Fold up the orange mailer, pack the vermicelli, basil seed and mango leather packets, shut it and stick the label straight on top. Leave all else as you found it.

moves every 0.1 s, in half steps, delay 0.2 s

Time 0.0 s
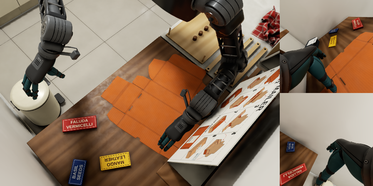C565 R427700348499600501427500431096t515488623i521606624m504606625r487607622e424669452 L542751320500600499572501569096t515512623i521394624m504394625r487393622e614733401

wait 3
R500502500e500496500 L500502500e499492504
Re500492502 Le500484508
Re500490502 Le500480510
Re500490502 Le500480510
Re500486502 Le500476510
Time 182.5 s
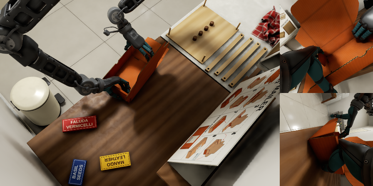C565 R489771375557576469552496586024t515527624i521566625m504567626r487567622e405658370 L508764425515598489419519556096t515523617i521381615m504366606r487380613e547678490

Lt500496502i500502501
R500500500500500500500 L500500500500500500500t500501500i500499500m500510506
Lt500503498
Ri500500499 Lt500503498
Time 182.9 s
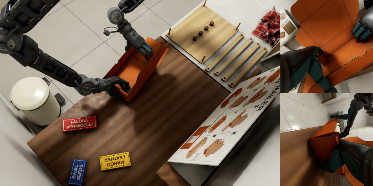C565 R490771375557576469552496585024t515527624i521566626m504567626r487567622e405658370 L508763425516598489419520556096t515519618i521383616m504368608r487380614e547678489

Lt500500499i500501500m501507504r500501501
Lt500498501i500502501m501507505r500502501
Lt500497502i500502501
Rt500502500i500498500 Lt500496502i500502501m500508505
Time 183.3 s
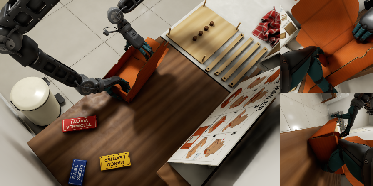C565 R490771375557576469552496585025t515527624i521567625m504567626r487567622e405657370 L508763425517598489419520555096t515521617i521382616m504370609r487381615e546678489

Lt500496502i500502501
Lt500495501i500502501m500509504
Lt500495501i500502501
Rt499503500 Lt500495502i500503502m500510505
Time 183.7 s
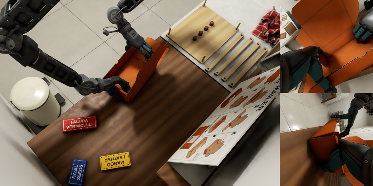C565 R489771375557576469552496585025t515527624i521567625m504567626r487567622e405657370 L508763425517598488419520555096t515517619i521385617m504370610r487382615e546678489

L502508501t500495502i500503501r500501501
Ri500498500 L504510501t500499501i500501501
L504512501t500505498i500497499m501507504r500501501
L506514499t500507498
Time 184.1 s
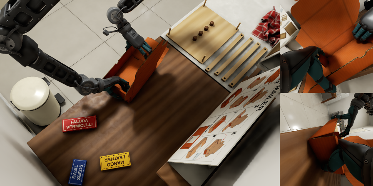C565 R489771375557576469552496585024t515527625i521567625m504567626r487567622e405657370 L508763425517598488419521555096t515512621i521388619m503372610r487383615e546678489

Lt500505498m501507505r500501501
Rt500502499 Lt500501500i501500500m501509506
Lt500498501i500501501
Lt500497501i500502501r501501500
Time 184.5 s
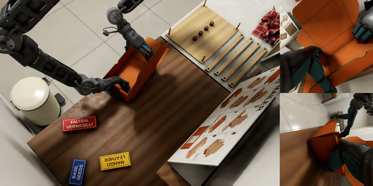C565 R489771375557576469552496585024t515527625i521566626m504567626r487567622e405657370 L508763425518598488420522555096t515518619i521385618m503369610r487383616e546678489

Lt500496501i500502501
Lt500502499i500499499m501510506
R500500500500500500500t501503499 L500500500500500500500
hold
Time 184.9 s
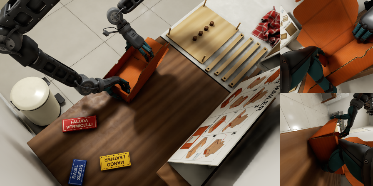C565 R489771375557576469552496585024t515527624i521566626m504567626r487567622e405657370 L508763425518598488420522555096t515516619i521386618m503369610r487384616e546678489

R500500500 Lt500501500
Lt500498501i500501501m500507503
Lt500497501i500502501m500508503
Ri499499499 L500506502t500496501i500503501
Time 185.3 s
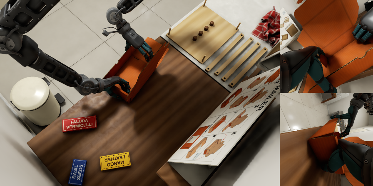C565 R489771375556577469552496585024t515527624i521566626m504567626r487567622e405657369 L508763424520597487420524555096t515518619i521385618m504373613r488384616e546678488

Rt500502500 L503510503504500507500t500495502i500503501m500508504r500501501
L503514503506500509500t500495502m500508504
L505514503506500509500t500495502i500502501
Lt500499500i500500501
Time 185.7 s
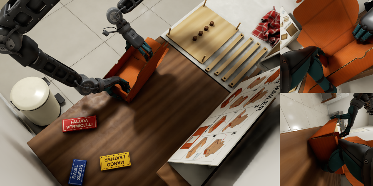C565 R489771375556577469552496585025t515527624i520566625m504567626r487567622e405657369 L508763425518598488420522555096t515513621i521388619m503372611r487384617e546678489

Ri501499500 Lt500506498i500497499m501508505
Lt500506498
Lt500503499i500499499m501509505r500501500
Ri500498500 Lt500499500i500501500
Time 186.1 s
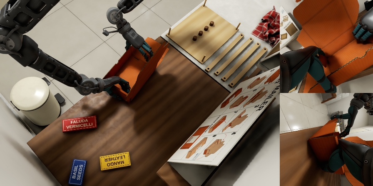C565 R489771375556577469552496585025t515527624i521567625m504567626r487567622e405657369 L508763425518597488420522555096t515516620i521386619m504371611r487384617e546678489

Lt500497501i500502501m500511506
Lt500496501
Lt500496501i500502501
Lt500496501i500502501m501512506
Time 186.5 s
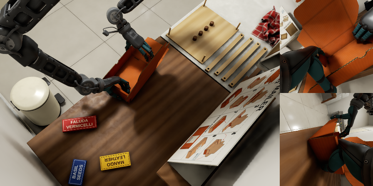C565 R489771375556577469552496585024t515527624i521566625m504567626r487567622e405657369 L508763425518597487420522555096t515513620i521388619m503371611r487385617e546678489

Lt500502500i500499500m501511506
Lt500505499i500497499m501510506
Ri500499500
L502514501t500502499i500499499
L501514504t500499500i500501500
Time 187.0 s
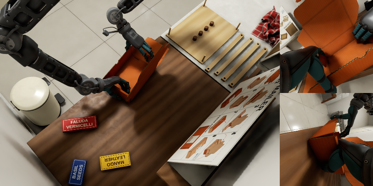C565 R489771375556577469552496585024t515527624i521566625m504567626r487567622e405657369 L508763425518597487420522555096t515516620i521386619m504370611r487385617e546678489

L501514504t500497501m500511506
Lt500496501i500502501m500512506
L500512502t500496501i500502501m500513506
Lt500496501i500502501
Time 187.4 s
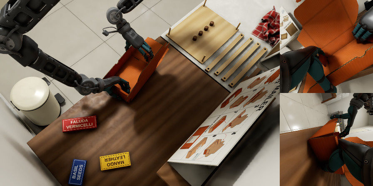C565 R489771375556577469552496585024t515527624i521566626m504567626r487567622e405657369 L508763425519597487420522555096t515514620i521388619m504369611r487385617e546678489

L500500500500500500500t500496501i500502501
Lt501496502i500502501m501513507
R500500500 Lt501496502i500502501m500510505
Lt500495502i500503501m500509504r500501501
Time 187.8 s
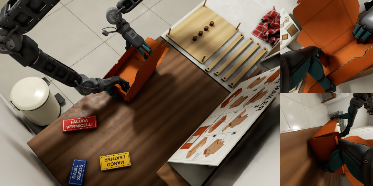C565 R489771375556577469552496585024t515527624i521566626m504567626r487567622e405657369 L508763425521597486420525555096t515509622i521390620m504376614r487385617e545678488

Lt500499500i500501500m500508503
Lt500505498i500498500m500507504r500503502
L502510501504500507500t500507497i500496499
L503516503507500511500i500498500
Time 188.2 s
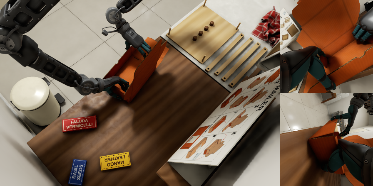C565 R489771375557577469552496585024t515527624i521566626m504567626r487567622e405657369 L508762425520597486420524555096t515508623i521391621m503377615r487386618e545678488

R502502500 L503520503t500501500i500501500m501508504
Lt500498501i500502501
L504518501t500496502i500502501
Ri500500499 Lt500496501i500502501m501511506
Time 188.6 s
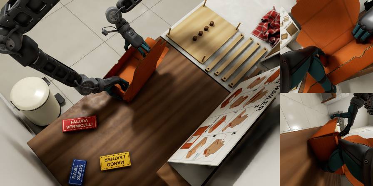C565 R489771375556577469552496585024t515527624i521566626m504567626r487567622e405657369 L507763425519597487419523555096t515512621i521390621m503374613r487388619e545678488

R502500500 L502500500500500500500t500496501i500502501
Lt500496501i500502501m501512506
Ri500499500 Lt500495501i500503501m500510504r500501500
Lt500494501i500504501m500505502r500502501
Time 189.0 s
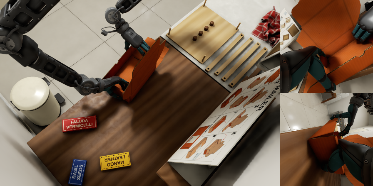C565 R490771375556577469552496585025t515527624i521567625m504567626r487567622e405657369 L507763425521597486420525554096t515507623i521393622m504383619r487388619e544678488

Ri500498500 Lt500493501i500505501m500504501
Lt500493501i500504501m500503501r500502501
Ri500498500 L502504500503500503500t501489504i500508504m500507504r500506502
R500502498i500498500 L502508500504500507500m500507504r500506502
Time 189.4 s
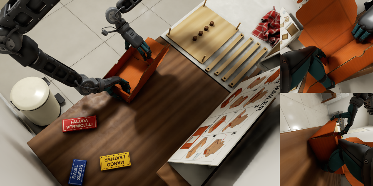C565 R490771375556577469552496585025t515527624i521567625m504567626r487567622e405657369 L507763425519597487420523555091t515500624i521398624m504389621r487390620e545678488

Lt501492502i500506503
Ri500498500 L502504500t500489501i500509502m500508503r501507500
Lt500491500i500508501m500507502r500508500
Rt500504500 Lt500516497i500494498m500503501r500502500
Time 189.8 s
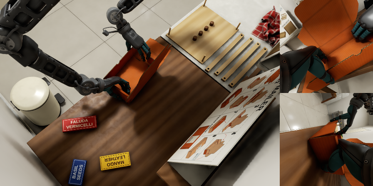C565 R490771375556577469552496585025t515526625i521566626m504567626r487567622e405657369 L507764425516598489419520555075t515492627i521406627m504397625r487397622e546678489

Lt500522496
Rt500505499 Lt500521496
Ri500498499 Lt500506499
hold
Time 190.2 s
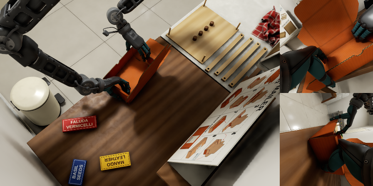C565 R489771374556577469552496585025t515527625i521566626m504567626r487567622e405657369 L507764425516598489419520555093t515508624i521400626m504400626r487399622e546678489

R500500500500500500500 Lt500497501
R500500502
R500500502500498498500t500504499
L498502500500502498500
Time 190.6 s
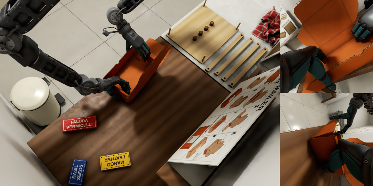C565 R489771374556577469552496585024t515527624i521566625m504567626r487567622e405657369 L507764425516598489419520555092t515507624i521400625m504400626r487399622e546678489

hold
L500500500500500500500
hold
Ri500499500
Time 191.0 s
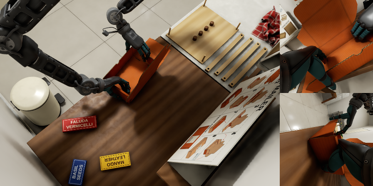C565 R490771375556577469552496586025t515527624i521566625m504567626r487567622e405657369 L507764425517598488419521556092t515507625i521400625m504400626r487399622e545678488

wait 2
L493474506
Rt501505499 L488446509t500495500i500506500m500505500r500505500
L486422510500502500500t500489500i500512500m500511500r500512500
R500502500i500498500 L493416506501504498500t500489500i500511500m500511500
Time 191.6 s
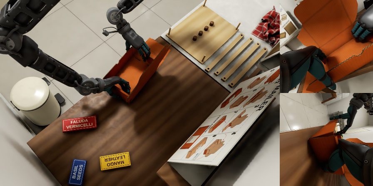C565 R490771375557577469552496586025t515527624i521567625m504567626r487567622e405657369 L506761426517598488419520555092t515507625i521400626m504400626r487399622e546677491

L500436502501514496500t500490500i500510500m500511500r500511500
L508466498502524493500t500490500i500511500m500512500r500512500
L513488495504532491500t500490500i500511500m500512500r500512500
Rt500503499 L513496495504536491500t500491500i500511500m500512500r500512500
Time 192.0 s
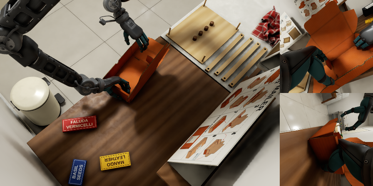C565 R489771375557577469552496586024t515528624i521566626m504567626r487567622e405657369 L505747427517598488423521561065t515494625i521414626m504414626r487413622e550675498

L512500497504538491500t500491500i500511500m500511500r500510500
L514502497504538491500t500491500i500506500m500506500r500505500
L513502495504536491500t500499499m500502499r500504500
Ri500499499 L514500497504536493500t501488497i500508498m500505498
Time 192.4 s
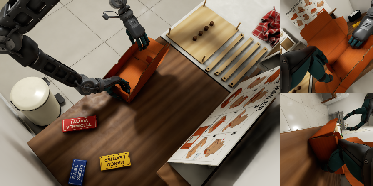C565 R490771375556577469552496586024t515528624i521566626m504567626r487567622e405657369 L508745426521597487443523579039t515482625i521428626m504428626r487428622e558676499

L514500497504536493500t500496499i500504499m500502499
L516500496506536490500t501487497i500508498m500504499
Rt501503500 L514502497504538491500t499502501i500496501m500498501
L512500497504538491500t500497500i500501500m500501500e552504495
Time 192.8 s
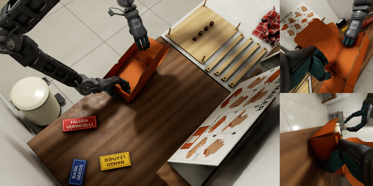C565 R490771375556577469552496586024t515528624i521566625m504567626r487567622e405657369 L511745425523596484467523591025t515474623i521435624m504432624r487430622e568676500

Rt501502500 L514502497504536491500t499505502i500495501m500498501
L513500495504536493500t500503501
L514500497506536492500
L516500496506536490500
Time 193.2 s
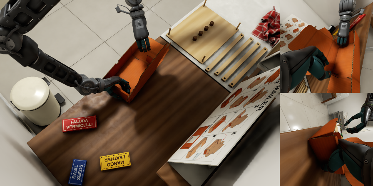C565 R489771375556577469552496586024t515528624i521567625m504567626r487567622e405657369 L514746424525595480497521598027t515474624i521432625m504431625r487430622e578677499

L515500494504536491500
Rt500502500 L514502497504538493500
L514502497504538493500
L514502497504536493500
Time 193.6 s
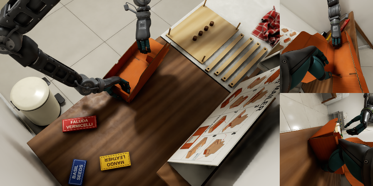C565 R490771375556577469552496586024t515528624i521567625m504567626r487567622e405657369 L517746423526594477524517596029t515475624i521431625m504431625r487430622e588676498

L514508497504530493500
Ri499498501 L513516495503522495500
Rt500502499 L513530493501512498500
L515538492
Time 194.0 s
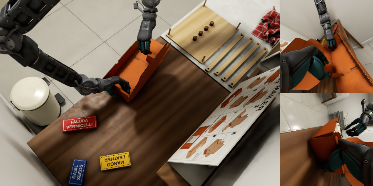C565 R489771375556577469552496586024t515528625i521567625m504567626r487567622e405657369 L519747422525593475544512589029t515475624i521431625m504431625r487430622e595675496

L513544493e502508481
Ri501498499 L510544491
L512544491
L511540493
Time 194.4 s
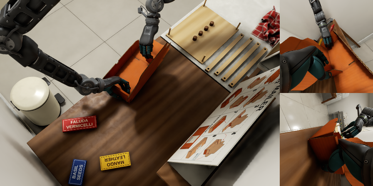C565 R489771375556577470552496586024t515527624i520566626m504567626r487567622e405657369 L522754420525593474547512588029t515475624i521431625m504431625r487430622e596676493

L507524496
Ri500499499 L501508498
hold
Rt501501500 L500500500t500495500i500504500m500505500r500506500
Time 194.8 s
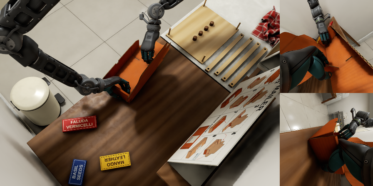C565 R490771375556577469552496586024t515527624i521566625m504567626r487567622e405657369 L524761419525593474546512588029t515475624i521431625m504431625r487430622e595677491

hold
Lt500495500i500504500m500505500r500506500
Lt500496500i500504500m500505500r500506500
Rt500502500 Lt500496500i500504500m500505500r500506500
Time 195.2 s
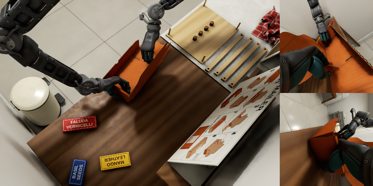C565 R490771375556577469552496586024t515527624i521566625m504567626r487567622e405657369 L524761419525593474546512588020t515471624i521435625m504436625r487436622e595677491

Lt500496500i500504500m500505500r500506500
Ri499499500 Lt500496500i500505500m500505500r500501499
Lt500501500m500505500
Li500505500m500505500
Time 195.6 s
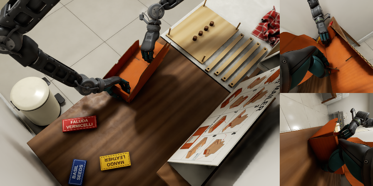C565 R490771375557577469552496586024t515527624i521566625m504567626r487567622e405657369 L523761419525593474547512588011t515467625i521440625m504442625r487440622e595677491

Ri500499500 Li500505500m500505500
Li500505500m500505500
Li500505500
Lt501491498i500503499m500502499
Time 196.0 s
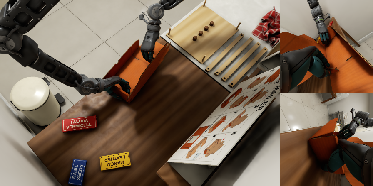C565 R489771375556577469552496586024t515527625i521567625m504567626r487567622e405657369 L524761419525593474547512588008t515469625i521446626m504447626r487440621e595677491

Lt502479493i500508496m500504497r501502500
Ri501498500 Lt504469487i499513493m500508495r501503499
Lt503471487i499512493m501511493r501505498
Li499513494m501514493r500506498
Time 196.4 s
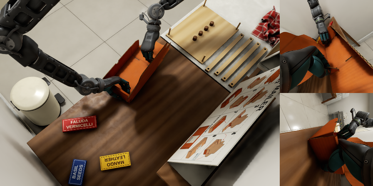C565 R489771375556577470552496586024t515528624i521567626m504567626r487567622e405657369 L523761419525593474547512588000t515463623i520451623m503446626r488440621e595677491

Lr500505498
Rt500501500
Lt504474488
Rt500500499
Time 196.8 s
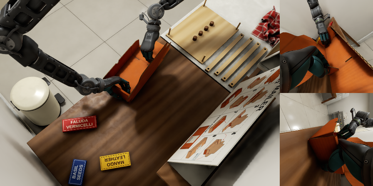C565 R490771375556577469552496586024t515528625i522566626m504567626r487567622e405657369 L523761419525593474547512587000t514463623i520452624m502447626r487442621e595677491

Ri499498499
L500504502499502494500
L496508501497508488500
Rt500500501 L492510500497510486500
Rt500499501m500499500r500496500 L492512502497512486500
Rt500504499i500497499m500498499r500494500 L494512501496512484500
